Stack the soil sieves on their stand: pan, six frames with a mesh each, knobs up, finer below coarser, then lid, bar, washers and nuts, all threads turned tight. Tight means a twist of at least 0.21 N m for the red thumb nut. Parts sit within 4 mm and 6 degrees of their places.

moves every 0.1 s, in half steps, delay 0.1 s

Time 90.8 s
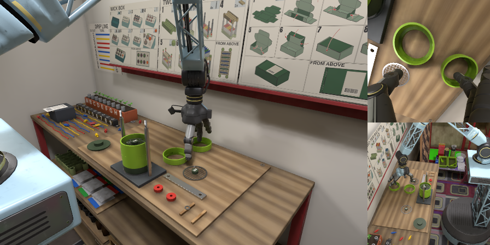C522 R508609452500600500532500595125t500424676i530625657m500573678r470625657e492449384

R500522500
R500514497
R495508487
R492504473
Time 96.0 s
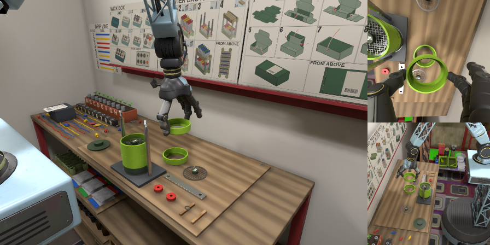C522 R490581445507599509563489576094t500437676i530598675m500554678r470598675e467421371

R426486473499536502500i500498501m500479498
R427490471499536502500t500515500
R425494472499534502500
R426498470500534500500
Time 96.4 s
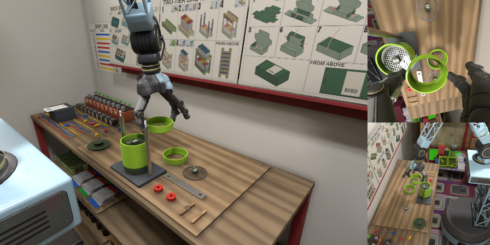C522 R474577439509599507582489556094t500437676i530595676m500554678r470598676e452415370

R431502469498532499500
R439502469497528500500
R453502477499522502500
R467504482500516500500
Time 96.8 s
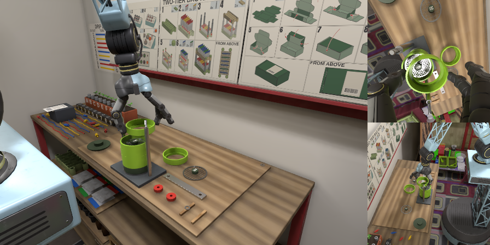C522 R459577433510599504593489534094t500437676i530595676m500554678r470598676e439411369

R482504490500508500500
hold
hold
hold
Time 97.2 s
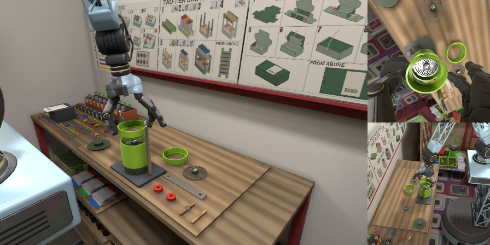C522 R455577430510599503596489527094t500437676i530595676m500554678r470598676e436410368

R503512500
R504524498
R503530500
R500526500
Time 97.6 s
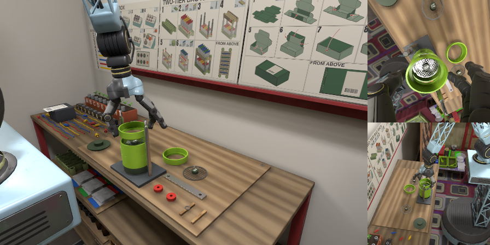C522 R455579430510599503596489527094t500437676i530595676m500554678r470598676e436412370

R500520500
R500518497
R498512499
R497508500
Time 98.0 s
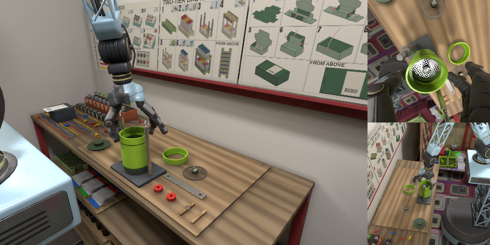C522 R455584430510599503596490527094t500437676i530595676m500554678r470598676e437414374

hold
hold
hold
Rt500507500m500489499
R500504500t500500499m500499500
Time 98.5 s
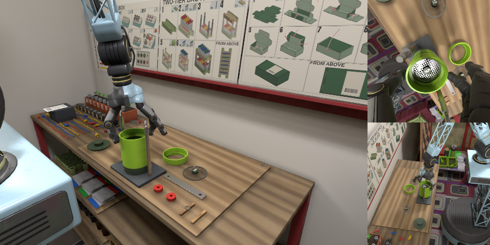C522 R455584430510599503596489527094t500437676i530595676m500554678r470598676e436414375

Rt500499500m500501500
R500502500
R501490498t500499501m500501500
R501476498t500499501
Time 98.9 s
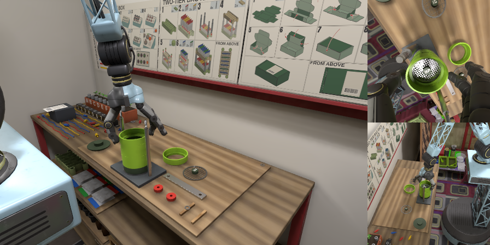C522 R455585430510599503596489527098t500435675i530595676m500556678r470598676e436414375

R500464500t500498501m500502500
R500462500t500497500i500505497m500503500r500505497
R500476500t500495500i500517491m500506500r500515491
Rt500494500i500519489m500508500r500520487
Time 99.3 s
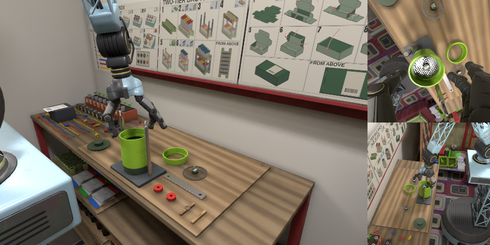C522 R455577430510599503596489527101t500433676i530596676m500558678r470598675e436411369

Ri500518488m500507500r500516489
Ri500512491r500513490
Rt500500499i500510492r500508493
R503500500t500499499i500507494m500498500r500506495
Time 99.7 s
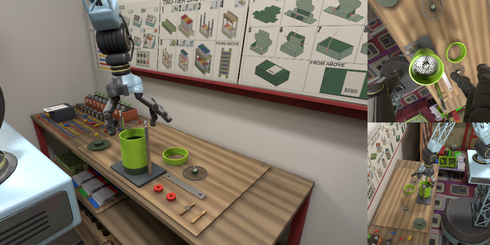C522 R455577430510599503596489527115t500427677i530617663m500565678r470618662e436410368

R513488502t500502500m500494500
R529472503499500502500t500505500m500491500
R551460504498498503500t500509500m500489500
R573460507499496504500t500511500m500489500
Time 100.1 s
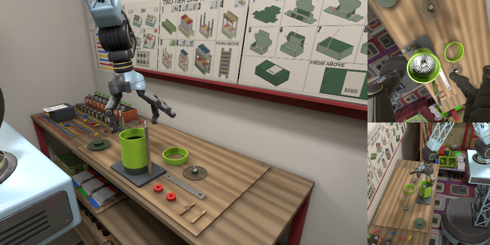C522 R458573430510599503596490527109t500428676i530624657m500561678r470625657e437409366

R591482510499498504500t500511500m500489500
R599510508499498504500t500509500m500489500
R597540504498496503500t500508500m500488500
R592558498498496503500t500508500m500488500e575538528
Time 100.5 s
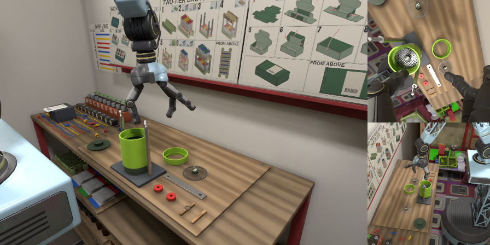C522 R476569432506600502595493530084t500440676i530624657m500548678r470625657e447410363

R579572492499496504500t500509500m500488500
R569582485500494503500t500509500m500488500
R560590481500494503500t500510500m500488500
R553592481499494502500t500511500m500488500
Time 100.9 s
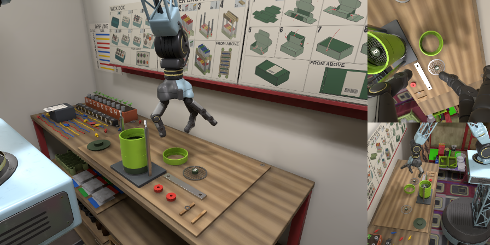C522 R494584431503600501594497534061t500449676i530624657m500533678r470625657e464420371

R548592477499494502500t500512500m500495500
R542586478500494503500t500512500m500495500
R533570481t500512500
R524552487500498500500t500512500m500498500
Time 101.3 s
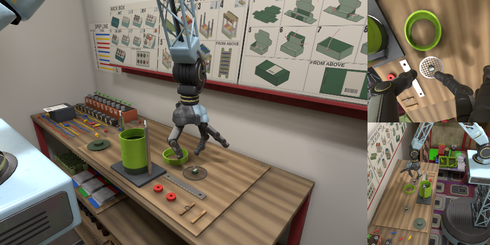C522 R504603426500600500592500538039t500461676i530624657m500524678r470625657e479433378

R512528494
Rt500504499i500498502m500492498r500498502
Rt500501500i500501500m500499500r500501500
Rt500504500m500501500
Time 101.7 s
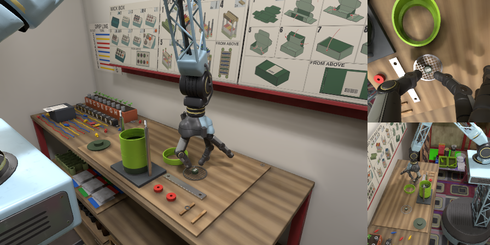C522 R508610424500600500592500539025t500472676i530624657m500520678r470624657e483438380

R499504502t500504499i500499501m500497499r500499500
R502512501t500501500i500499500m500499500r500499500
R503520502t500503500i500501499m500496500r500501499
R502522501t500504500m500497501
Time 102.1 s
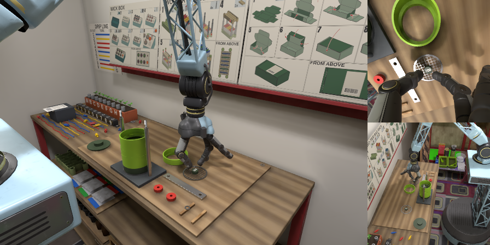C522 R508610424500600500592500539019t500475675i530622659m500518677r470621660e483438380

R500516500
R500508500t500504500m500496500
Rt500504500m500495500
Rt500504500m500495500
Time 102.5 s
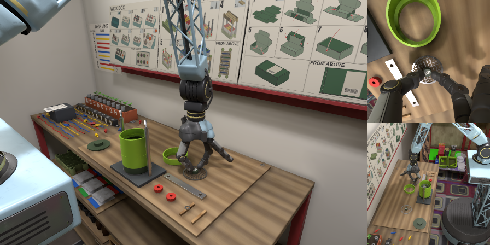C522 R508614425500600500592500539013t500479675i530623659m500515678r470622659e485440382

Rt500504500m500495500
Rt500504500m500495500
Rt500504500
Rt500504500
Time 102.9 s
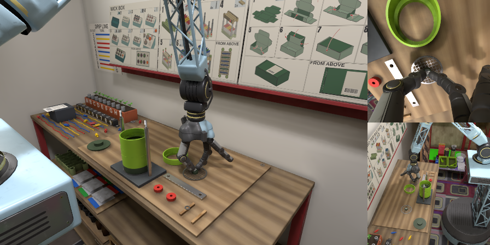C522 R508614425500600500592500539003t500483675i530623659m500509678r470622659e485440382

Rt500504501
Rt500504498i500501499m500492496r500501499
Rt500509496i500497502m500484492r500498502
R500504500t500513493i500493506m500477488r500494505
R500500500i500492507r500491507
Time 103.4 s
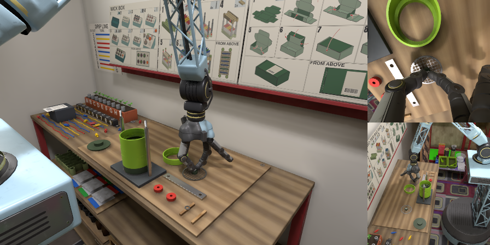C522 R508614425500600500592500539000t500485676i530621660m500508678r470621660e485440382

R498490499i500493505r500491507
R497474500i500494504r500494504
R492450504i500494504r500497502
R486430510i500494504
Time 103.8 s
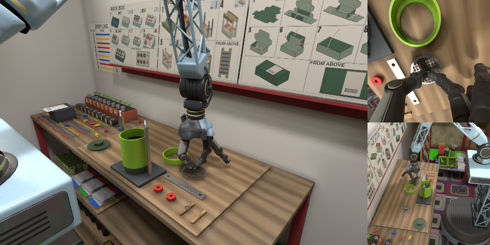C522 R508611425500600500592500539000t500484676i530611668m500508678r470610669e483438381

R472418515i500494504r500496502
R462412520e455440456
R454412524e451444458
R450416523r500495503
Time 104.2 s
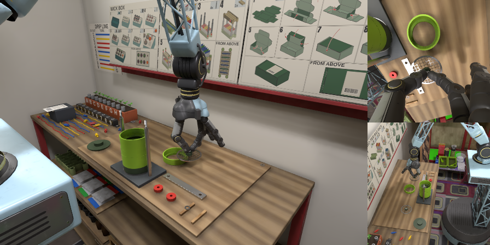C522 R502593428500600500592500539000t500484676i530604672m500508678r470605671e475427373

R438422525
R431428525i500501499r500495503
R422442521
R412458514i500500499r500499500
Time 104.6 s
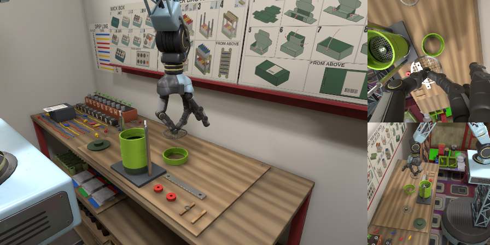C522 R489576433501600500592499539000t500484676i530604673m500508678r470601674e462416366

R404478504i500497501
R403496496i500496502r500499500
R412510487i500494503r500497501
R422516482
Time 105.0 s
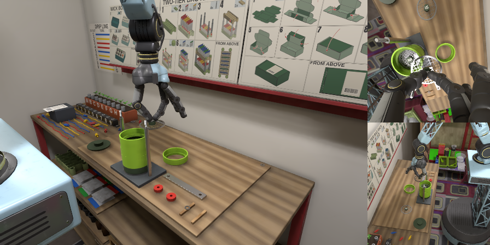C522 R469570434501600500592499539000t500484676i530602673m500508678r470599674e450411364

R442516482i500496502r500497501
R460512484i500497501r500497501
R479508492
hold
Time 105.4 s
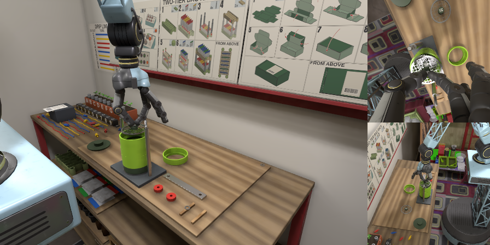C522 R456572430501600500592500539000t500484676i530596676m500508678r470595676e444410364

R500502500
hold
hold
R504506501
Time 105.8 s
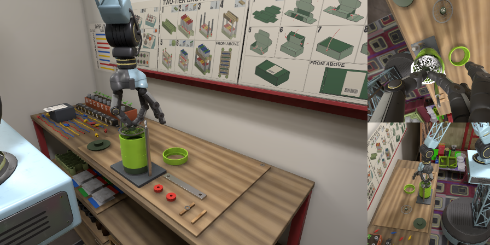C522 R455573430500600500592500539000t500484676i530595676m500508678r470594676e444410364

R509512501
R509516501
R503518502
R500524500
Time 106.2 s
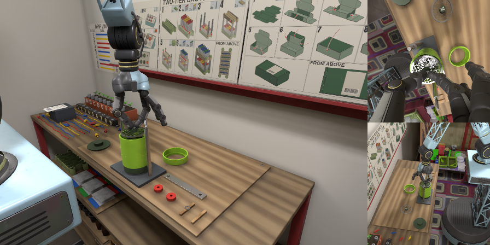C522 R456575430500600500592500539000t500484676i530595676m500508678r470594676e445411366

R500528500
R500524500
R500518500
R500512500
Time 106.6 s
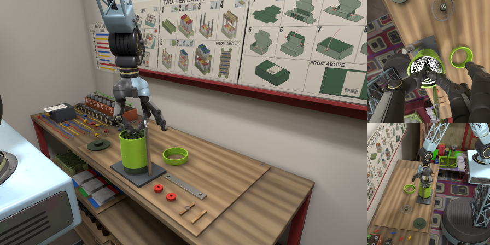C522 R456580431500600500592500539000t500484676i530595676m500508678r470594676e447413370

R500508500
hold
R500502500
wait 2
R500504500t500513494r500501500
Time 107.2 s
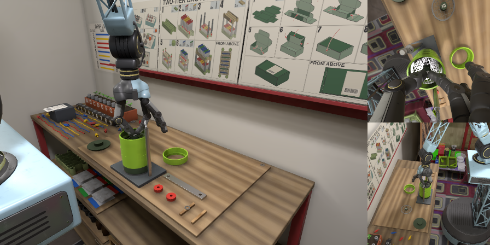C522 R456581431500600500592500539000t500484676i530595676m500508678r470594676e447414371

Rt500508496i500507496m500486492r500508496
Rt500499498i500517491m500502497r500517491
Rt500493500i500526484m500513500r500522487
R500494500t500492501i500519487m500515501r500520487
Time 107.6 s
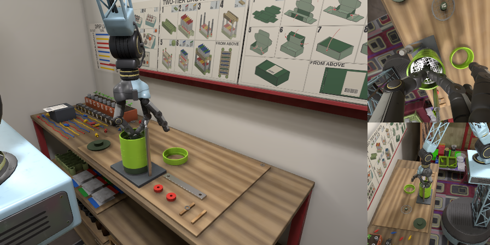C522 R456581431500600500592500539001t500484675i530606670m500508677r470606671e447414371

R500484500t500492501i500513489r500515488
R501478498t500496501m500505501
R501478498m500501500
R500488500
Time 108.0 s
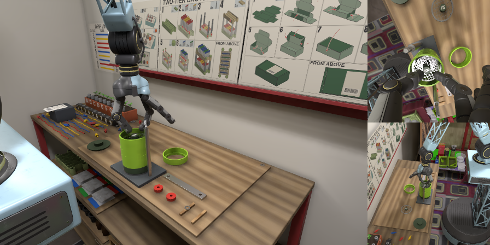C522 R456577431500600500592500539022t500476676i530623658m500522678r470623658e446413369

R500496500
hold
R500502500
R502500501t500499500m500501500
R511488505t500496500m500505500
